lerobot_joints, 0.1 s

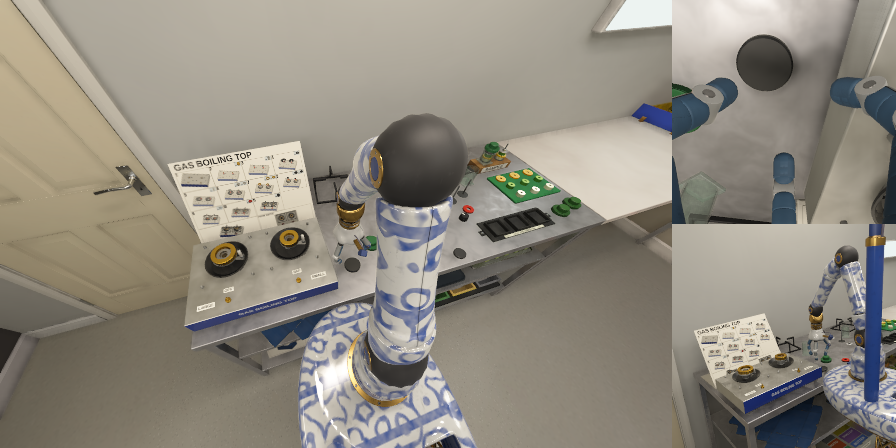R joints 7 15 1 131 0 35 -72, 392 -33 957, 0 1 -100, 41 91 1, 72, tips 0 -44 146, 38 22 146, -38 22 146. Torso joints 576. Base. Camera 13 128 1596, 61 -19 -77, -31 -95 0
{"j1.pos": 7.4, "j2.pos": 14.6, "j3.pos": 1.5, "j4.pos": 130.5, "j5.pos": 0.0, "j6.pos": 35.1, "j7.pos": -71.8, "grip.pos": 51, "thumb_x.pos": 0.0, "thumb_y.pos": -44.2, "thumb_z.pos": 146.3, "index_x.pos": 38.3, "index_y.pos": 21.9, "index_z.pos": 146.2, "middle_x.pos": -38.2, "middle_y.pos": 22.0, "middle_z.pos": 146.3, "t1.pos": 576.0, "forward.pos": 0.0, "left.pos": 0.0, "turn_left.pos": 0.0}

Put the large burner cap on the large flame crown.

{"j1.pos": 9.6, "j2.pos": 19.5, "j3.pos": 0.7, "j4.pos": 133.3, "j5.pos": -0.7, "j6.pos": 27.3, "j7.pos": -74.6, "grip.pos": 51, "thumb_x.pos": 0.0, "thumb_y.pos": -44.4, "thumb_z.pos": 146.4, "index_x.pos": 38.6, "index_y.pos": 22.1, "index_z.pos": 146.2, "middle_x.pos": -38.0, "middle_y.pos": 22.0, "middle_z.pos": 146.3, "t1.pos": 576.0, "forward.pos": 0.0, "left.pos": -0.1, "turn_left.pos": 0.0}
